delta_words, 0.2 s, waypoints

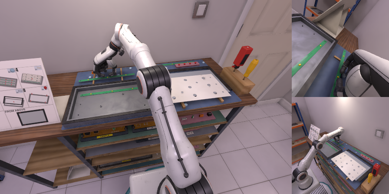R -252 512 683, 0 100 1, -99 0 -14, 7, tips 24 47 155, 25 87 157, 9 61 105, -14 57 94, -30 56 85. Base. Head -11 46. Camera 538, 0 72 70, 100 0 0

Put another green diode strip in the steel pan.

R up 7 cw 4 open 4t500497500i500502500m500500500r500500500l500500499 B500500500
